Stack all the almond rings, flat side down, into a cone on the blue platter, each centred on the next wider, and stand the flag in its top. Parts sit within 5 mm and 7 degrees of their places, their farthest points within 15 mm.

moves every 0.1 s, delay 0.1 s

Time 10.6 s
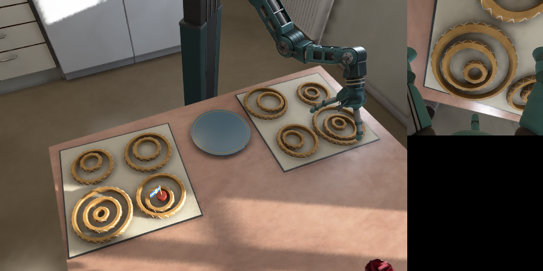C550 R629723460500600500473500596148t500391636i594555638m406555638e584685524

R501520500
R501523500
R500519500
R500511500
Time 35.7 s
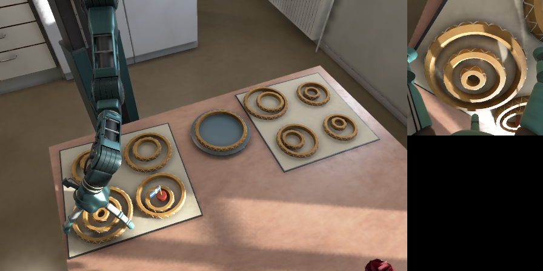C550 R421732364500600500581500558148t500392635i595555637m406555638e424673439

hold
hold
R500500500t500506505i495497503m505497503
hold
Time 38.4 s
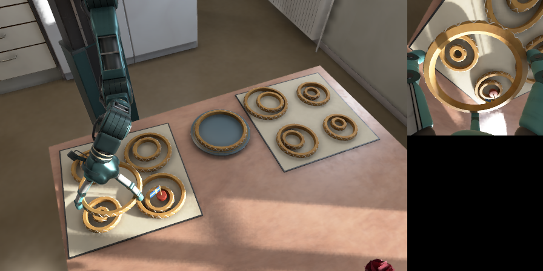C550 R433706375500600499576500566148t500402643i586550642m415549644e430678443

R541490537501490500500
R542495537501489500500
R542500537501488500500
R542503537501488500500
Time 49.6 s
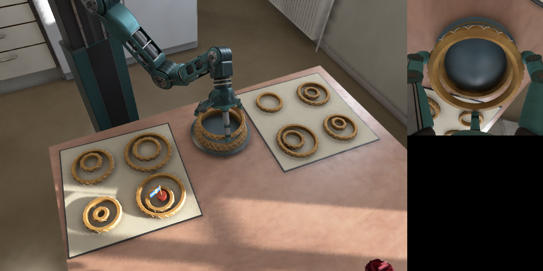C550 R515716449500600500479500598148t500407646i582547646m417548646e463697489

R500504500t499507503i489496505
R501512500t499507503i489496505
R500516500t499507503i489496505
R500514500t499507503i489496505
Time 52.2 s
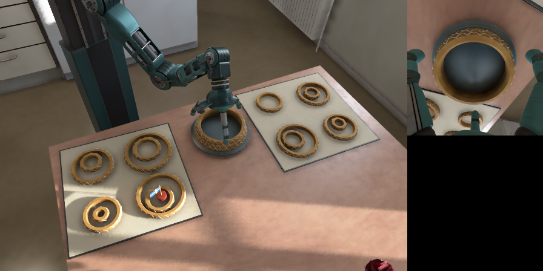C550 R512715448500600500480500598148t500399642i587550641m412551641e462698489

R447496481500504500500
R446498481500505500500
R446500481500506501500
R447503481500506501500
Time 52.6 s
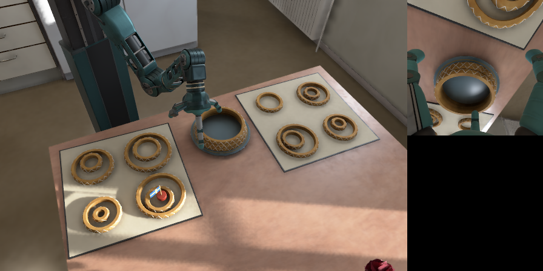C550 R491713440501600500485500599148t500399642i587550641m412551641e451703484

R447505481500507501500
R446508481500508501500
R447511481500508501500
R453514483500507500500
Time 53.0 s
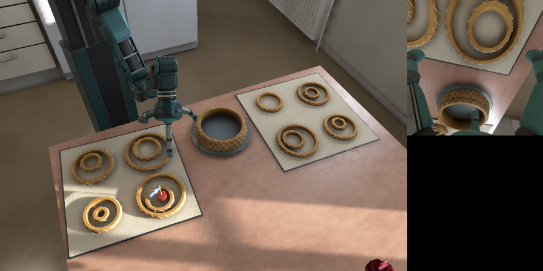C550 R468715431500600500496500600148t500399642i587550641m412551641e439707481

R462516486500506500500
R473514491500504501500
R485509495500502501500
R494505498
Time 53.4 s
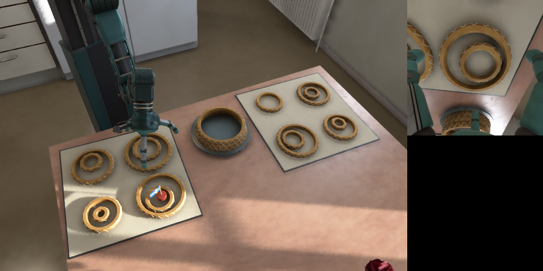C550 R451721425500600501504499600148t500399642i587550641m412551641e429711482

R499502499
hold
hold
hold
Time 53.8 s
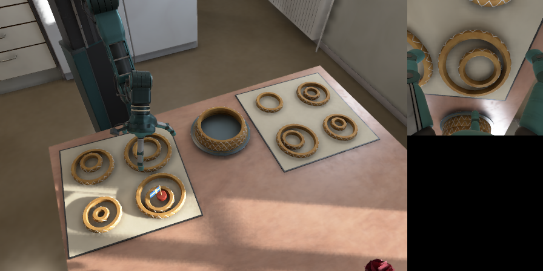C550 R449722425500600500505500600148t500399642i587550641m412551641e428711483

R500505500
R500512500
R500518500
R500521500
R500516500
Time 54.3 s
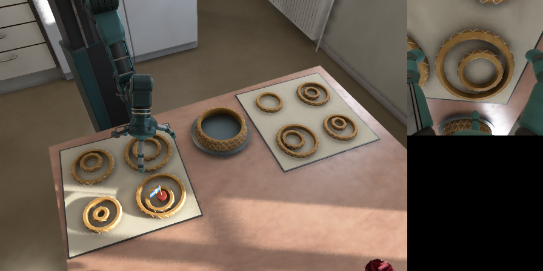C550 R449726425500600500505500600148t500399642i587550641m412551641e427712485

R500510500
hold
hold
hold
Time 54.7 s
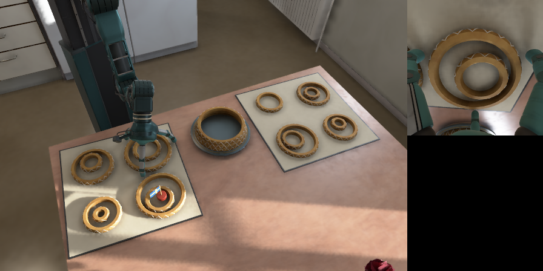C550 R449731425500600501505499600148t500399642i587550641m412551641e425714488

Rt500505504i497498503m505497504
hold
Rt500505504
Rt500504503i497498503m504498503
Rt500504503i497498503m504498503
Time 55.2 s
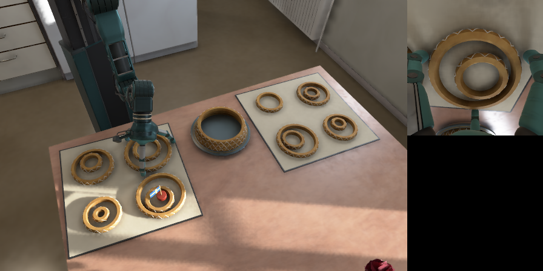C550 R449731425500600500505500600148t500404645i585549644m417548645e425714488

Rt500504502i496498503
Rt500504502i496497503m504498503
Rt500504502i495497503m499500500
Rt500499499i496498503
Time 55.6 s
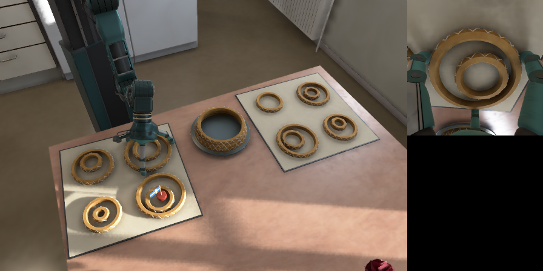C550 R449731424500600500505500600148t500408648i580546648m419547647e425714488

Rt500502500i497498501m505497502
Rt500506502i492496504m510494505
Rt500511504i488493505m515491506
Ri488493505m514492506
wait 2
R500497500
R501492500m512493505
R505480501499499500500
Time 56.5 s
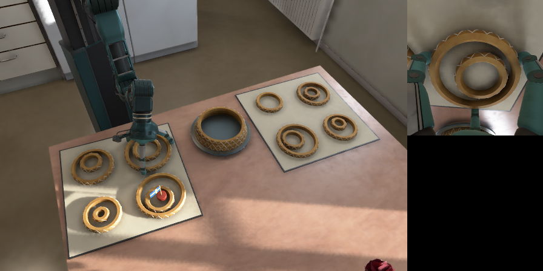C550 R449730425500600500505500600148t500409648i578545649m422545649e426714488

R511470504500497500500
R525468509500492500500
R539471514500488500500
R549477518500485500500i491493504
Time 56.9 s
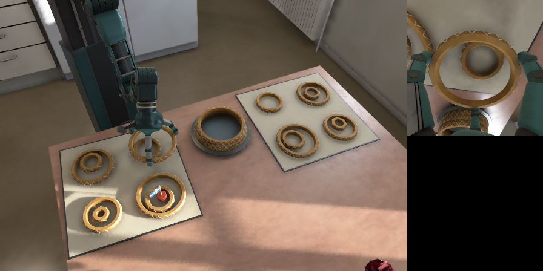C550 R457719427500600500497500600148t500409648i578545649m422545649e431711483

R552482519500485500500i491493504m511493505
R553487519501485500500t500510504i491493504m510493505
R553491520501485499500i491493504m510493504
R553494520500485499500i491493504m510493504
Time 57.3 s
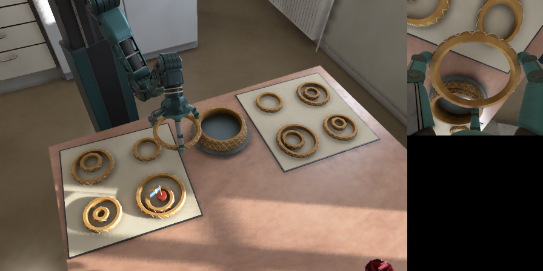C550 R479712435499600500475500597148t500410648i578545649m422545649e443706481

R553497519500486499500i491493504m510493504
R553499519500487499500i491493504m510493504
R551500519500488499500i491492504m510493504
R545500516500490499500i492492504m509493504
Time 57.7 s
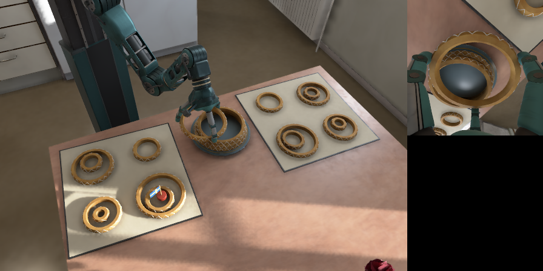C550 R502711444500600500456500590148t500410649i578545649m422545649e454701484

R536500513500493500500i492492504m509492504
R522500508500496499500i492492504m509492504
R510500504500498499500i492492504m509492505
R503500501i492492504m509492505
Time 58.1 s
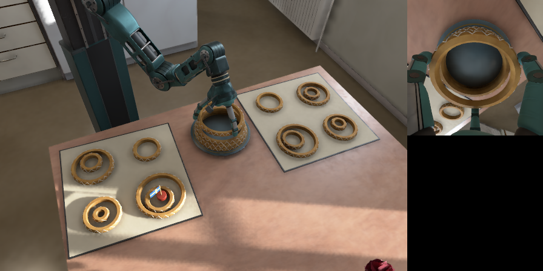C550 R515711449500600500447500585148t500410649i578545649m422545649e462697487

Ri492492504m509492505
Ri492492504m509492504
Ri492492504m509492504
Ri493492504m509492504
R499504500t500511504i493492504m509492504
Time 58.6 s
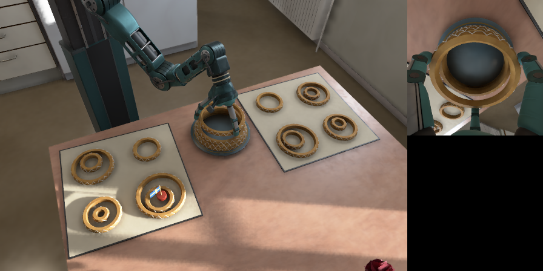C550 R515711449500600500447500585148t500410649i578545649m422545649e462697487

R499508500i493492504m508492504
R499512500i492491504m508492504
R500514500i492491504m508492504
R500512500i492491504m508492504
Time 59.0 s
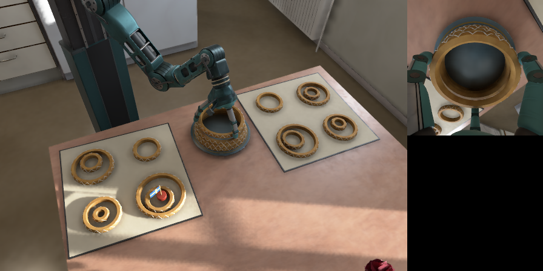C550 R515715449500600500447500585148t500410649i578545649m422545649e461698488

R500507500i492491504m508492504
R500503500i492491504m508492504
Ri492491504m508492504
Ri492491504m508492504
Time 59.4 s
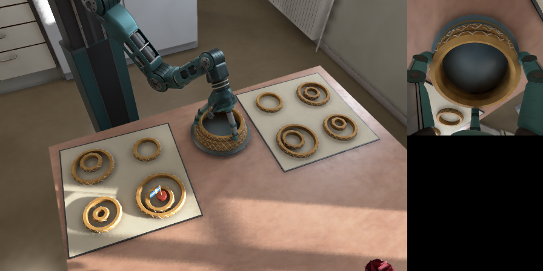C550 R515718449500600500447500585148t500410649i578545649m422545649e459700489

Ri493491504m508492504
Rt500508503i494493503m506494503
Rt500503501i498498501m502498501
Rt500499500i501500500m499500500
Rt500499499i501501499m499501499
Rt500498499i501501499m499501499
Rt500498498i502501498m498501498
Rt500496497i503502497m497502497
hold
Rt500497498i502501499m498501499
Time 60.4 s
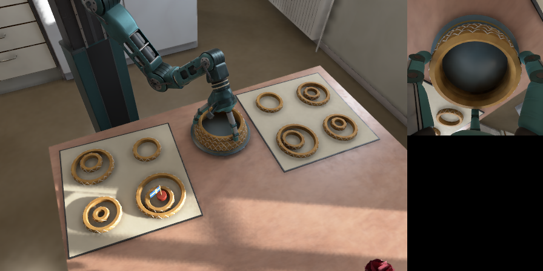C550 R515718449500600500447500585148t500406646i581547646m419547646e459700489

hold
R500499500
R500496500i501500500
R499491499
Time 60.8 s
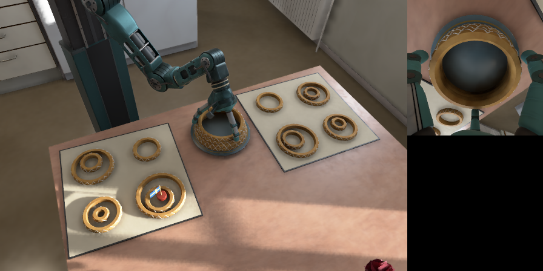C550 R515718449500600500447500585148t500403644i583548645m416548645e459700489

R496484495500501500500
R492479489500503500500
R482483476500507500500
R473489463500511500500
